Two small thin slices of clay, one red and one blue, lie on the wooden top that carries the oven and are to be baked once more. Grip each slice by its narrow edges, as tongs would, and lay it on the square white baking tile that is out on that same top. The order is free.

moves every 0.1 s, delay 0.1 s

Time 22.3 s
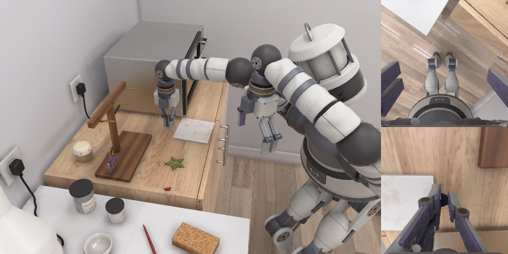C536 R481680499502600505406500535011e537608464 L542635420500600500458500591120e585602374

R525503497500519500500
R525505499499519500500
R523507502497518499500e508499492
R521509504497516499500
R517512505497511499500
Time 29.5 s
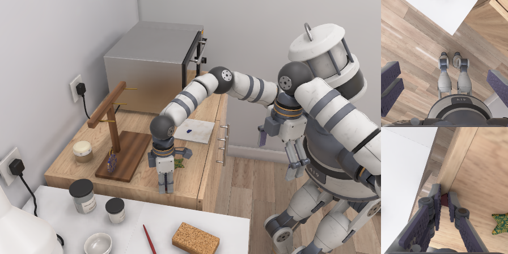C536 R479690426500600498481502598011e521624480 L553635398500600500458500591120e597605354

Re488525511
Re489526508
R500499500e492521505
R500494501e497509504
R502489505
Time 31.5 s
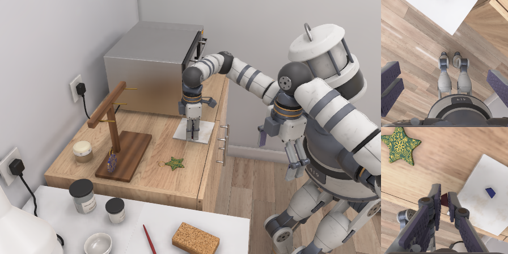C536 R501680484500600497480503598011e533638543 L553635398500600500458500591120e597605354

R515514536
R511516527
R507516517
R504513509
R502508503
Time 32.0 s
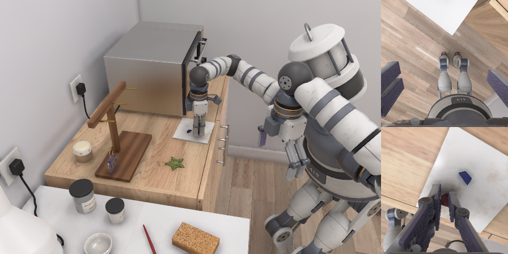C536 R506687496500600497480503598011e542645553 L553635398500600500458500591120e597605354

R500504501
R500502500500500500509
R500500500
hold
hold
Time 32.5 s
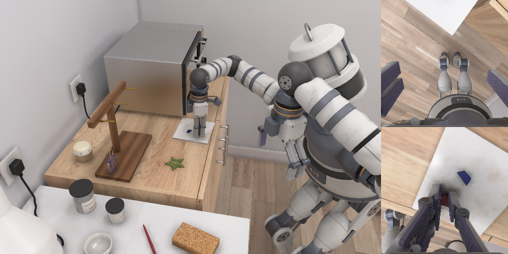C536 R506688496500600498480502598011e542645553 L553635398500600500458500591120e597605354

hold
hold
hold
hold
R500491500500500500504
R502480500500500500540
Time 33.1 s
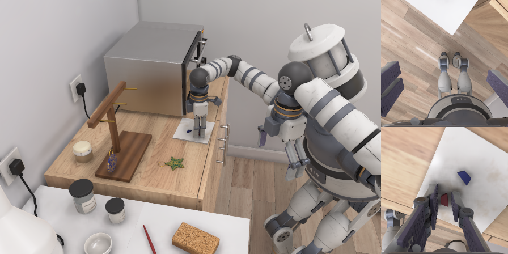C536 R506686496500600498480503598027e542645553 L553635398500600500458500591120e597605354

R506467500500500500540
R511459499500500500540
R517458499500500499540e497490496
R522463500501500499540e498492497
R523473500501500499534
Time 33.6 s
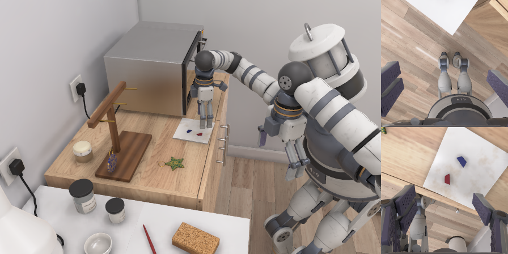C536 R513668496500600497480503598108e541641551 L553635398500600500458500591120e597605354

R520482500
R513491500
hold
hold
hold
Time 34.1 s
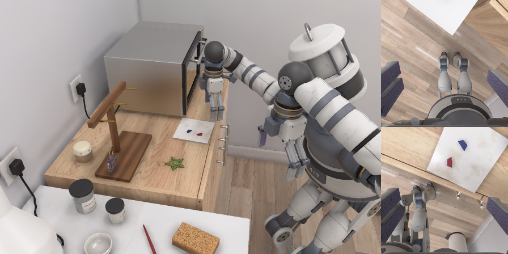C536 R518664496501600498480502598120e541639551 L553635398500600500458500591120e597605354

hold
hold
hold
hold
hold
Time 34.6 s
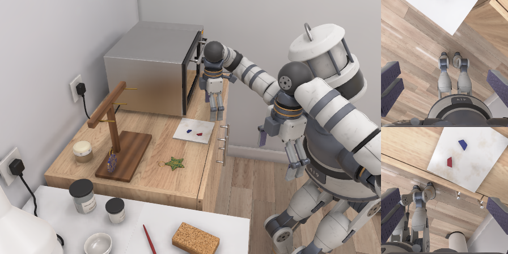C536 R518664496501600498480502598120e541639551 L553635398500600500458500591120e597605354

hold
hold
hold
hold
hold
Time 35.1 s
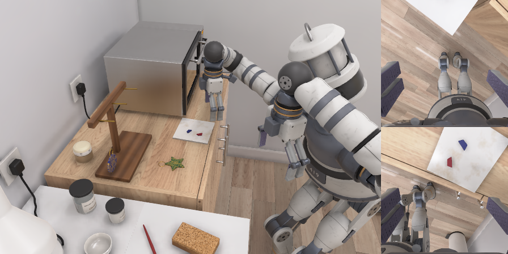C536 R518664496501600498480502598120e541639551 L553635398500600500458500591120e597605354

done
